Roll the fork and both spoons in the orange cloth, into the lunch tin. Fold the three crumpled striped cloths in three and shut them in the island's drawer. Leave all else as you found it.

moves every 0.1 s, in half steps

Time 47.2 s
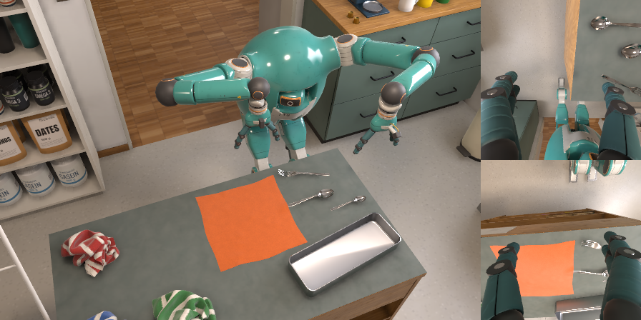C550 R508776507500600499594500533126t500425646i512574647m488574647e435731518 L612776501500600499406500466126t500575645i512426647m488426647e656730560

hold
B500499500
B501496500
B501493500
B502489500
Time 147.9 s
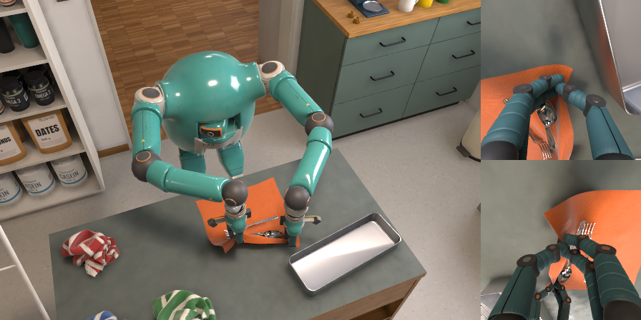C550 R491794419500600500467500594000t500503642i512512645m488503646e424747451 L535808425500600500499500400000t500499643i512496645m488489644e558749496

L499484504500492500500
L499480504498492502500
L499480504498492502500
L497480507500492500500
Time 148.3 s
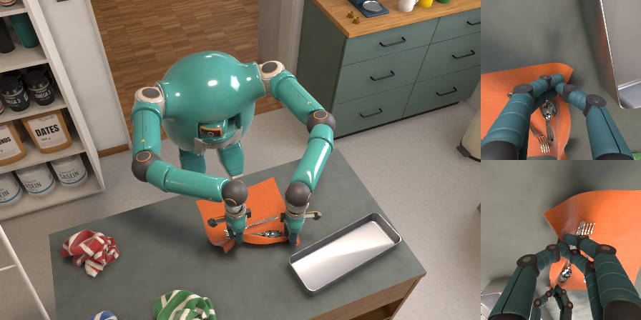C550 R491794419500600500467500594000t500503642i512512645m488503646e424747451 L535805426500600499505500400000t500499642i512496645m488489644e560747497

L497482507500492500500
L498484509500490500500
L498484509502488500500
L496482509502486500500
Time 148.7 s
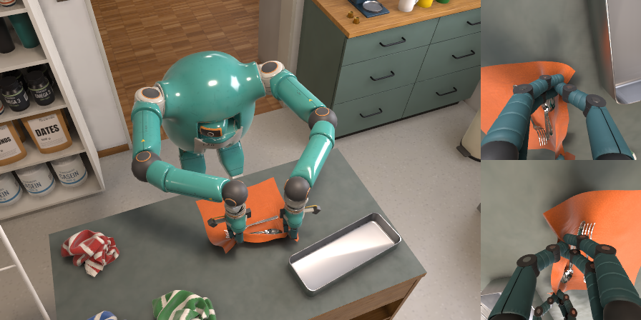C550 R491794419500600500467500594000t500503642i512512645m488503646e424747451 L534801428500600500513500401000t500498642i512496645m488489644e561745498

L496482511500486500500
L496484511500486500500
L494486511500486502500t500486492
L494486513500488500500
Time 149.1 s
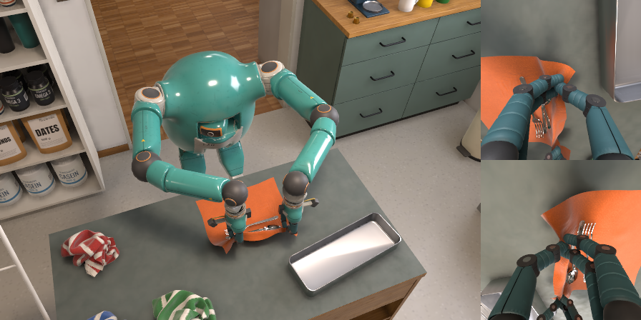C550 R491794419500600500467500594000t500503642i512512645m488503646e424747451 L533797430499600500523500403000t500498642i512496645m488489644e562743499

L495486515500488500500
L495486515500486500500i500513494
L492486514500488500500
L496492509
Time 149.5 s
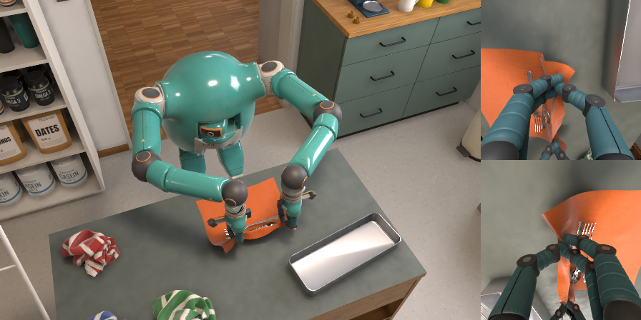C550 R491794419500600500467500594000t500503642i512512645m488503646e424747451 L532794433500600499532499405000t500498642i512496645m488489645e564740501

L499498504502498502500
hold
L500500498500500500500
hold
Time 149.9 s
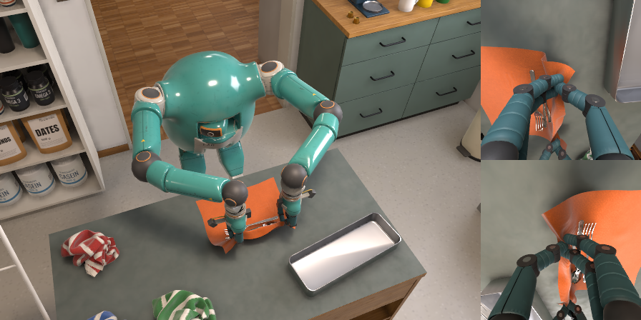C550 R491794419500600500467500594000t500503642i512512645m488503646e424747451 L532794434499600500533500406000t500498642i512496645m488489645e565740501

hold
hold
hold
hold
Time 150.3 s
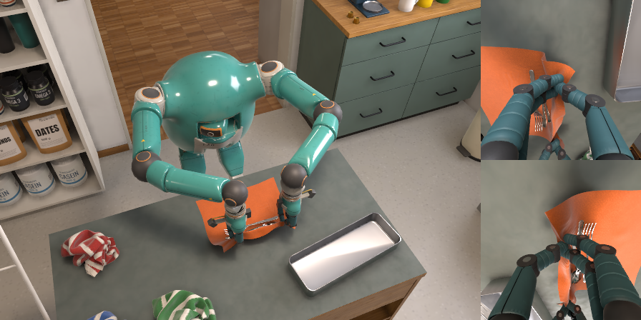C550 R491794419500600500467500594000t500503642i512512645m488503646e424747451 L532794434500600500533500406000t500498642i512496645m488489645e564740501

hold
hold
hold
hold
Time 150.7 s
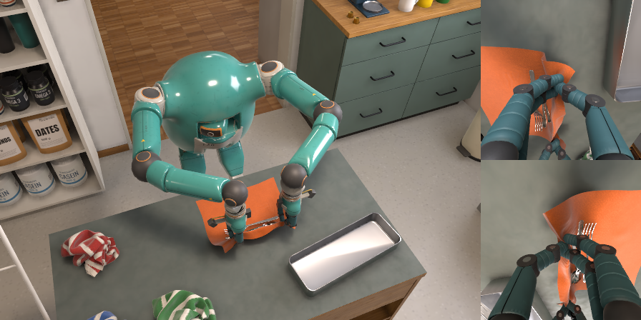C550 R491794419500600500467500594000t500503642i512512645m488503646e424747451 L532794434500600500533500406000t500498642i512496645m488489645e564740501

hold
hold
hold
hold
hold
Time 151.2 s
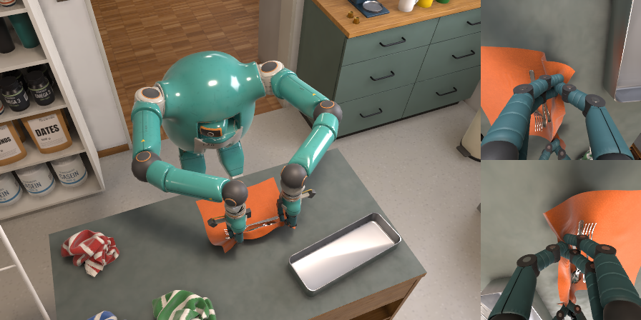C550 R491794419500600500467500594000t500503642i512512645m488503646e424747451 L532794434500600500533500406000t500498642i512496645m488489645e564740501

R496498511493500497500 L496498511493500497500
R490496522487500496500 L492496524485500495500
R487494529483500495500 L492494530482500493500
R489496529482500493500 L491496528484500493500
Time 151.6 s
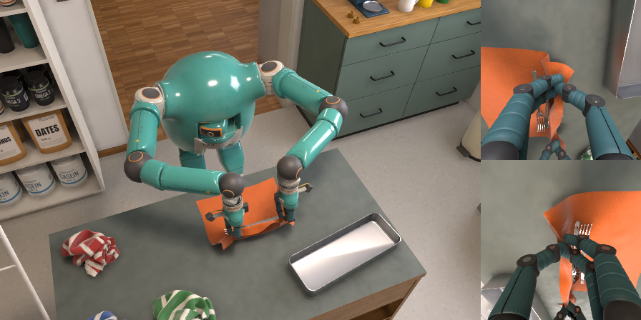C550 R490793423503600491467509594000t500503642i512512645m488503646e418747451 L531793437503600491533490406000t500498642i512496645m488489645e570738505

R490498524484500493500 L492500524485500495500m500511495
R490500524485500495500 L492502524483500495500
R490500524485500495500e470490502 L493502526485500495500
R490500524485500495500 L493500526485500495500
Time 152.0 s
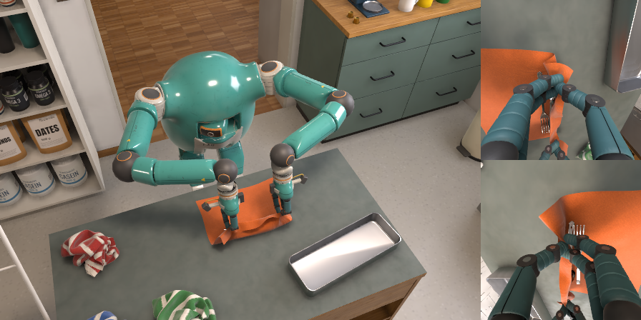C550 R488793428508597479467523592000t500503642i512512645m488503646e410746451 L529793442508597479532477408000t500498642i512496645m488489645e575737510

R490500522485500495500 L492502524483500495500
R492504522482500493500 L492504522482500493500i500514493
R492508520482500493500 L494508522482500493500
R492510520482500493500 L494508522482500493500
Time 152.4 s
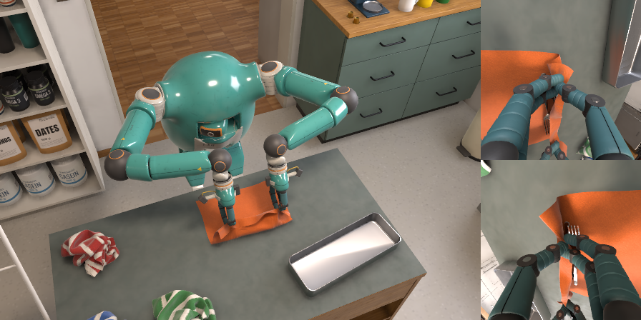C550 R486794433513593465469538587000t500503642i512512645m488503646e403745451 L527794448513592464531462413000t500498642i512496645m488489645e580736514

R492512520483500495500 L494510522483500495500
R492512520481502496500 L494512522482500493500e508498509
R492512520480502494500 L496516519482500493500e507500507
R492514520482500493500 L496514519480500494500e505500505
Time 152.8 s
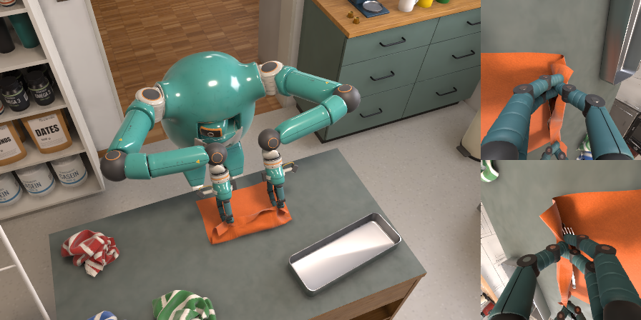C550 R484796437516587453471550582000t500503642i512512645m488503646e401746452 L526796451517587453529450418000t500498642i512496645m488489645e581736515

R493514518482500493500 L494516520482500493500e504504501
R493516518483500495500 L494518520482500493500
R493516518483500495500 L493518518482500493500
R493520518483500495500 L493518518482500493500
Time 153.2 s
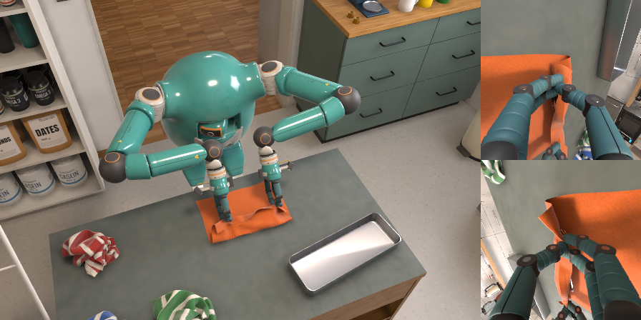C550 R483799440520579442474562574000t500503642i512512645m488503646e400749451 L525800455521578441526438426000t500497642i512496645m488489645e581738515

R493520518482500493500 L493520518482500493500
R495518517483500495500 L495520517485500495500
R496512511489500498500 L496512511491500498500
hold
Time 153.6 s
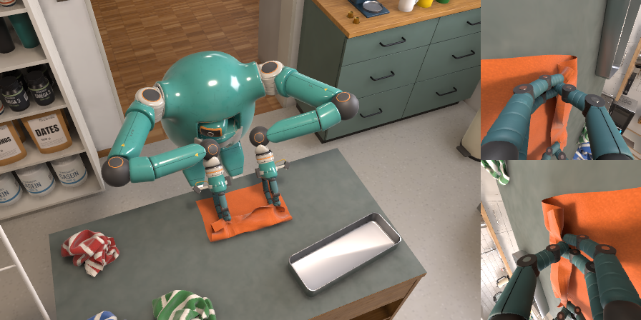C550 R482803443523571434476570567000t500503642i512512645m488503646e401753451 L524803458524571433524429434000t500497642i512496645m488489645e580742513

R500500500
R500500500500500500500
hold
hold
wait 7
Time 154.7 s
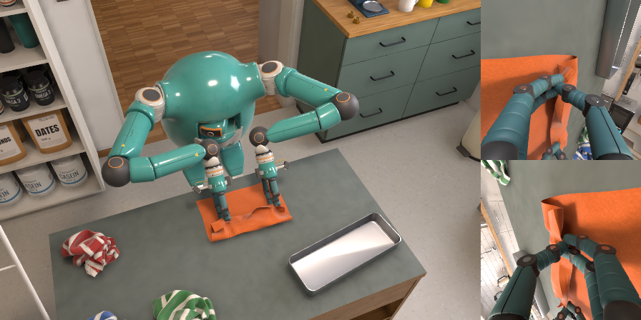C550 R482803443523571433476571567000t500503642i512512645m488503646e401753451 L524803458524571433524429433000t500497642i512496645m488489645e580742513

hold
hold
hold
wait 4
R497502505 L501502504
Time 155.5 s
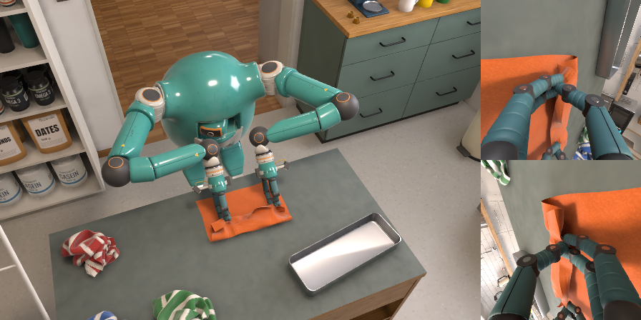C550 R482803443523571433476571567000t500503642i512512645m488503646e401753451 L524803458524571433524429433000t500497642i512496645m488489645e580742513

R494502511 L500502508
R494502513 L500502510
R494504513 L498502511
R494504513 L500504510
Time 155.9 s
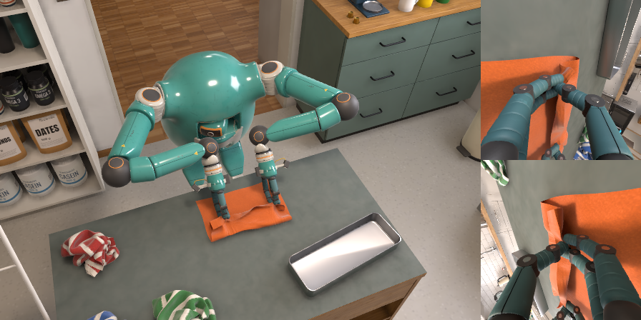C550 R480803446523571433476571567000t500503642i512512645m488503646e401753451 L524804460524571433524429433000t500497642i512496645m488489645e580742513

R492502512 L498504509
R492502512 L498502509
R494504511 L498502509
R498502509 L499502506
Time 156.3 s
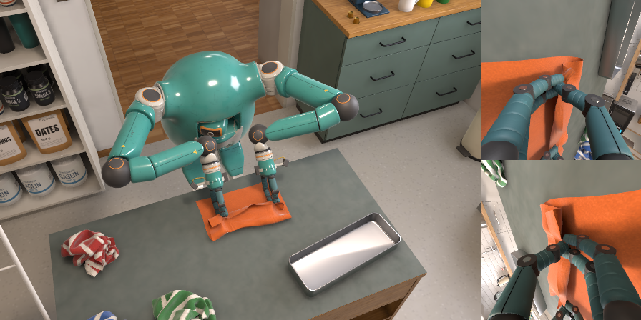C550 R479804448523571433476571567000t500503642i512512645m488503646e401754451 L523804462524571433524429433000t500497642i512496645m488489645e580743513

hold
R500500500
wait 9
Rt500511493i500490496m500488494 Lt500489493i500512494m500510496
Rt500500498i500495498m500497497 Lt500501499i500503498m500505499
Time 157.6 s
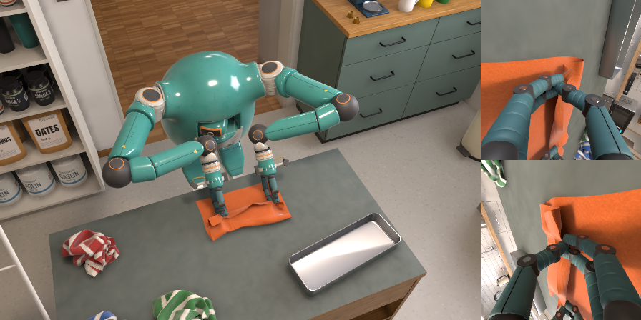C550 R479804449523571433476571567000t500503642i512512645m488503646e401754451 L523804462524571433524429433000t500498642i512496645m488489645e580743513

Rt500486502i500501500m500508500 Lt500514503i500493501m500499501
Rt500482503i500504501m500512500 Lt500518503i500489501m500496501
Rt500481504i500504502m500511502 Lt500518503m500495501
Rt500490502m500507501 Lt500510501
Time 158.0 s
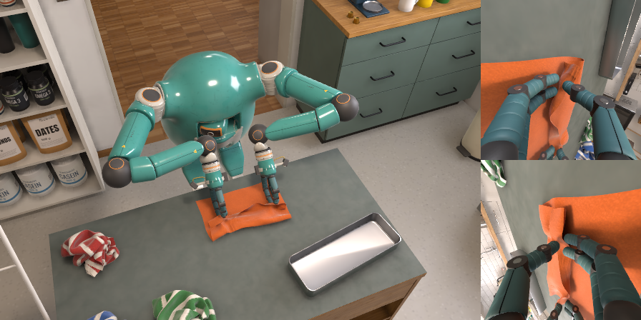C550 R479804449523571433476571567009t500487645i512514646m488512646e401754451 L523804462524571433524429433010t500514645i512488646m488486646e580743513

Rt500497501i500501501 Lt500503500
Rm500501500 Lt500499500
hold
Lt500497499i500503499m500502499
Lt500492497i500507498m500506498
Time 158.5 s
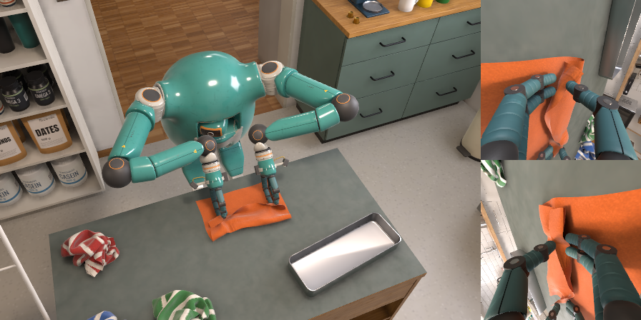C550 R479804449523571433476571567014t500484646i512515647m488514646e401754451 L523804462524571433524429433014t500516645i512485646m488485646e580743513

Lt500490496i500508497m500508497
Lt500494497i500506498m500506498
Lt500499500i500502500m500502500
Lt500502501i500499501m500499501
Lt500504502i500498501
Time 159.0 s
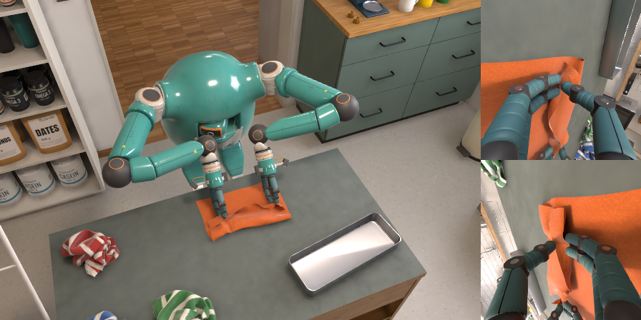C550 R479804449523571433476571567014t500484646i512515647m488515646e401754451 L523804462524571433524429433001t500509643i512492645m488491645e580743513

R498498502 L500498502t500504502i500498501m500498501
R496494513 L496494513i500498501m500498501
R494490520 L494488520t500502501i500498501m500498501
R495488515 L495486515t500503501i500495501m500496501
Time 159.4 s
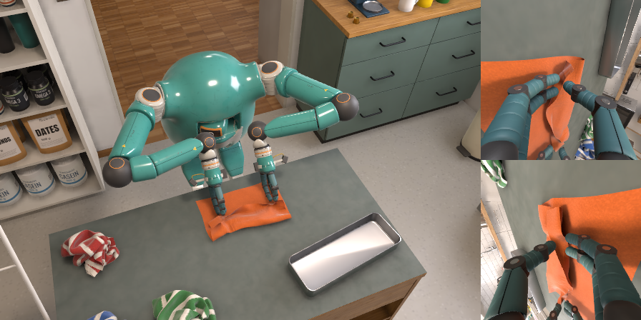C550 R478803452523571433476571567014t500484646i512515647m488515646e401753451 L522803465524571433524429433006t500513644i512490646m488489646e580742513

R498486509504500501500 L498484509504500501500t500504501i500495501m500496501e499480504
R500484502511500504500 L496484503511500502500
L498488500509500502500
R502496500
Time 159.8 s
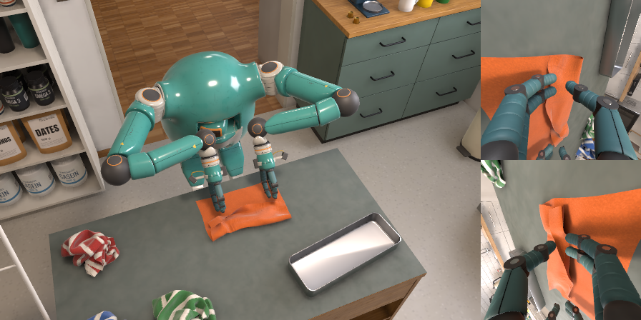C550 R478800452522574437475567570014t500484646i512515647m488515646e401751451 L522800466523574437525433430013t500516645i512485647m488486646e580739514

R500500500
hold
R500500500
R500500500t500497500i500503500m500503501 Lt500504500i500496500m500496500
R497496507511500504500t500493500i500507500m500507501 L497496507511500504500t500507500i500493500m500492500
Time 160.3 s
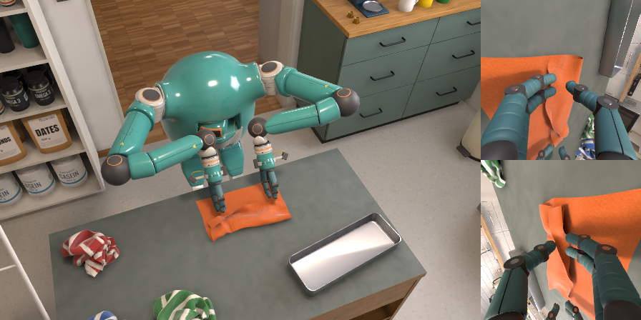C550 R478800452522574437475567570015t500483646i512515647m488515647e401751451 L522800466523574437525433430015t500517645i512485647m488485646e580739514

R494490513524500508500m500507500 L492490514524500508500m500493500
R495488517528500509500 L489488518529500511500
R493490518531500510500 L490492520529500511500
R493494518531500510500 L490494520531500510500
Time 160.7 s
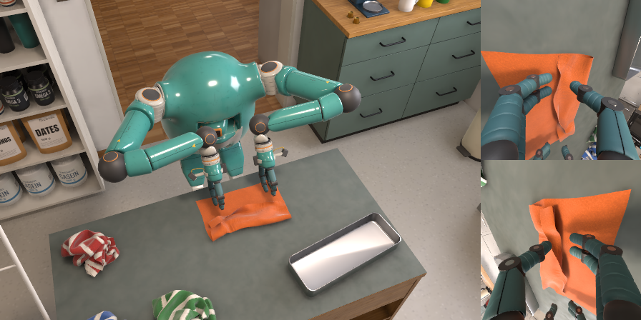C550 R476798456517587453471550582027t500477646i512522647m488521647e399747452 L520798470517586452529449419027t500523645i512479647m488478646e581736516

R494496520529500511500 L487494519531500510500
R494496520528500509500 L486496521529500511500
R494498520530500508500 L486500523529500511500e498494500
R492504524531500510500 L485504525531500510500
